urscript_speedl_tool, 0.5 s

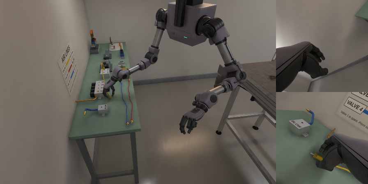R -276 878 1116, 2 98 -19, -93 -5 -36, 30, tips 15 24 124, 22 69 125, 5 69 125, -11 40 66, -27 38 59. L 236 716 582, -23 82 -52, 83 44 34, 30, tips 15 -25 125, 22 -69 125, 5 -70 125, -11 -40 66, -27 -38 59. Base. Camera 904, -2 60 80, 100 4 0

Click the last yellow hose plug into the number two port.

speedl(in_tool([-0.003, -0.002, 0.021, 0.00, 0.00, 0.01]), a=5) # right
rq_move(178) # right
set_thumb([0.000, 0.000, 0.000]) # right
set_index([0.000, -0.003, 0.000]) # right
set_middle([0.000, -0.003, 0.001]) # right
set_ring([0.000, 0.000, 0.000]) # right
set_little([0.000, 0.000, 0.000]) # right
speedl(in_tool([0.000, 0.000, 0.000, 0.00, 0.00, 0.00]), a=5) # left
rq_move(176) # left
set_thumb([0.000, 0.000, 0.000]) # left
set_index([0.000, 0.000, 0.000]) # left
set_middle([0.000, 0.000, 0.000]) # left
set_ring([0.000, 0.000, 0.000]) # left
set_little([0.000, 0.000, 0.000]) # left
set_base([0.000, 0.000, 0.000])
